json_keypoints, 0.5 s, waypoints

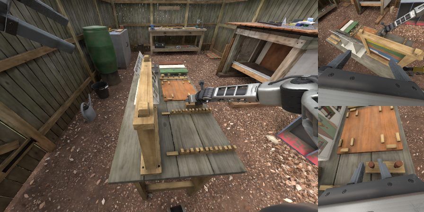R 648 -345 65, 72 3 -70, 4 -100 0, 40. L 460 141 483, 43 -66 -61, -90 -28 -33, 110. Base. Head -11 41. Camera 123 -17 517, 74 -15 -66, -20 -98 0
{"right": {"points": [562.0, -349.0, 148.9, 646.5, -315.2, 65.2, 649.1, -374.8, 65.1]}, "left": {"points": [408.0, 220.5, 557.2, 401.4, 123.2, 461.8, 518.4, 159.6, 505.1]}, "base": [0.0, 0.0, 0.000], "head": [-0.200, 0.721]}

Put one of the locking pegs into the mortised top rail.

{"right": {"points": [563.7, -349.1, 153.8, 649.1, -335.3, 70.0, 650.0, -355.3, 70.0]}, "left": {"points": [407.9, 220.4, 557.7, 401.2, 123.1, 462.2, 518.3, 159.4, 505.5]}, "base": [0.1, 0.0, -0.001]}
